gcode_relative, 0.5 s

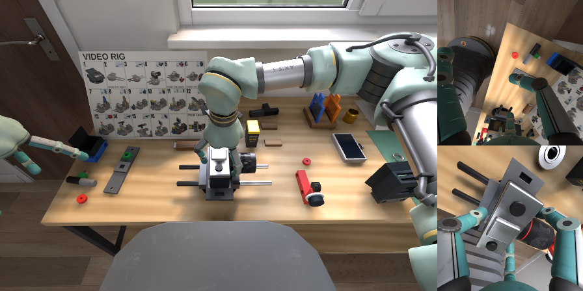R 437 -19 118, 0 -2 -100, 1 -100 2, 87, tips 0 -52 146, 45 26 147, -45 26 146. L 356 399 191, 0 0 -100, 64 77 0, 120, tips 0 6 145, 86 -49 137, -86 -49 138. Base. Head -1 49. Camera 103 1 566, 65 -1 -76, -2 -100 0

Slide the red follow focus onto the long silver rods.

T1 G91 G1 X-0.4 Y0.2 Z40.8 A0.0 B0.0 C0.0 S85.3
T1 M100 (index) -1.1 -0.6 0.0
